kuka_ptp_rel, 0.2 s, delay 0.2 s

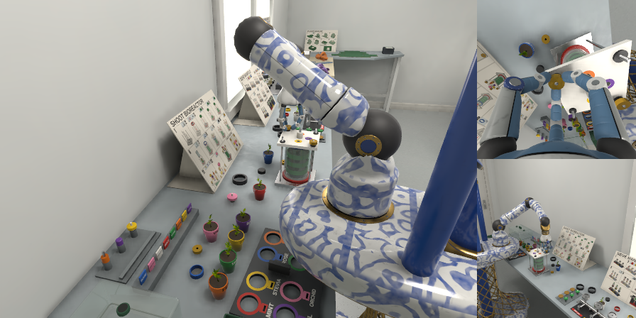R joints 1 57 -77 104 59 72 129, 347 -355 197, 0 0 -100, -71 70 0, 21, tips 0 -19 146, 16 9 146, -16 8 146. Torso joints 592. Base. Camera 60 607 602, 40 -78 -48, -89 -45 -2

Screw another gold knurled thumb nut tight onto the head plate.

GRIP(28.4)
SET_thumb({thumb_x 0.0, thumb_y -2.8, thumb_z 0.3})
SET_index({index_x 2.8, index_y 2.1, index_z 0.3})
SET_middle({middle_x -2.0, middle_y 1.9, middle_z 0.2})
